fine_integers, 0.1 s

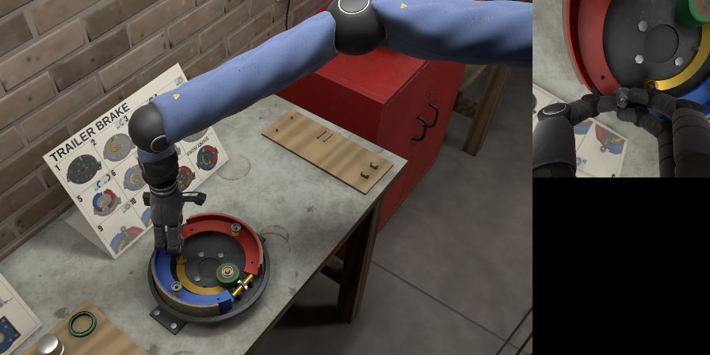R 966 -27 68, 0 1 -100, -23 97 0, 6, tips 0 -18 159, 15 18 161, -15 4 157. Base. Camera 519 645 1140, 21 -63 -74, -95 -30 -1
96587,-2736,6753,-3652,31152,80,603,0,-1780,15891,1517,1767,16086,-1517,380,15668,0,0,0

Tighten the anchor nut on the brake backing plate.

96348,-2585,6942,-6860,30612,56,1386,0,-2129,15840,1517,2121,16076,-1517,1034,15762,-2,2,-3
